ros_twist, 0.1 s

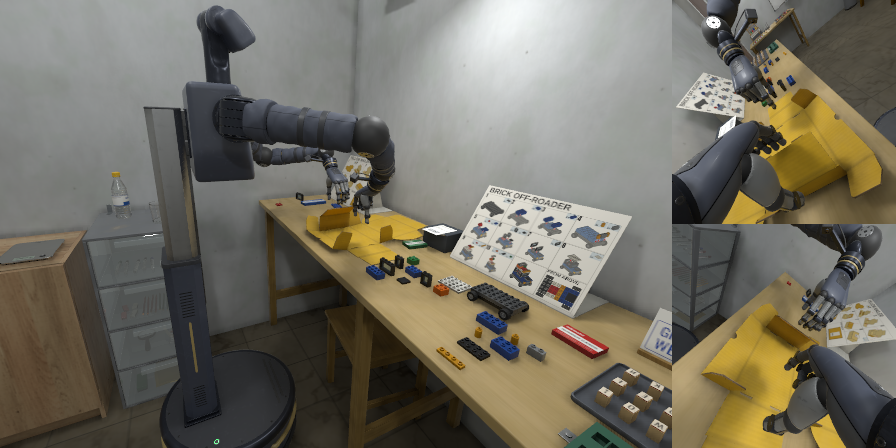R 510 -124 131, 0 1 -100, 4 100 1, 51, tips 15 2 125, 15 92 126, 6 44 74, -10 40 66, -21 39 60. L 506 97 148, -1 -2 -100, -8 100 -2, 73, tips 15 -3 125, 21 -90 126, 4 -91 126, -12 -91 122, -28 -92 108. Base. Camera -94 -1082 477, 44 84 -32, 89 -45 3

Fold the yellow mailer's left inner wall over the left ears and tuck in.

right_twist: {linear: {x: -0.004, y: -0.001, z: -0.007}, angular: {x: 0.00, y: 0.00, z: 0.00}}
right_gripper: {position: 0.043}
right_thumb: {thumb_x: -0.009, thumb_y: -0.087, thumb_z: -0.028}
right_index: {index_x: -0.010, index_y: 0.148, index_z: -0.008}
right_middle: {middle_x: 0.000, middle_y: 0.000, middle_z: 0.020}
right_ring: {ring_x: -0.010, ring_y: 0.000, ring_z: 0.020}
right_little: {little_x: 0.000, little_y: 0.000, little_z: 0.010}
left_twist: {linear: {x: 0.008, y: -0.065, z: -0.138}, angular: {x: 0.04, y: 0.03, z: 0.04}}
left_gripper: {position: 0.073}
left_thumb: {thumb_x: 0.000, thumb_y: 0.000, thumb_z: 0.000}
left_index: {index_x: 0.000, index_y: 0.000, index_z: 0.000}
left_middle: {middle_x: 0.000, middle_y: 0.000, middle_z: 0.000}
left_ring: {ring_x: 0.000, ring_y: 0.000, ring_z: 0.000}
left_little: {little_x: 0.000, little_y: 0.000, little_z: 0.000}
cmd_vel: {linear: {x: 0.000, y: 0.000}, angular: {z: 0.00}}
